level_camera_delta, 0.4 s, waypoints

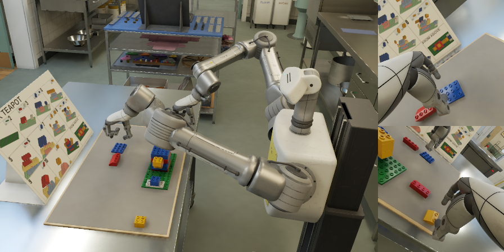R -5 794 1378, 0 100 0, -100 0 6, 23, tips 15 23 122, 17 78 123, 7 47 80, -11 43 71. L -265 795 1261, 0 100 0, 99 0 -11, 25, tips 15 -22 122, 17 -79 124, 7 -47 81, -11 -44 72. Base. Camera 1702, 2 50 87, 100 -3 0

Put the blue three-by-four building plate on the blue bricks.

R501503500500499500501t499499500i500500500m500500499r500500499 L500503500500500500501t500500500i499499500m500500499r500499499 B500500500
